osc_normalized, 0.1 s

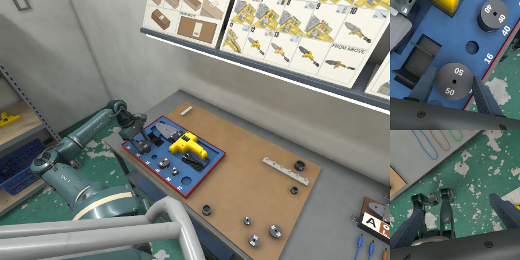R 382 -292 1159, 0 0 -100, 0 -100 0, 110. L 194 612 879, 23 -26 -94, -74 -67 0, 58. Base. Camera 152 -43 1561, 30 64 -71, 89 -46 -4

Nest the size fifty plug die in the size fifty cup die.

[0.000, 0.000, 0.000, 0.000, 0.000, 0.000, -1.00, 0.000, -0.001, -0.015, 0.000, 0.000, 0.000, 0.12, 0.000, 0.000, 0.000]
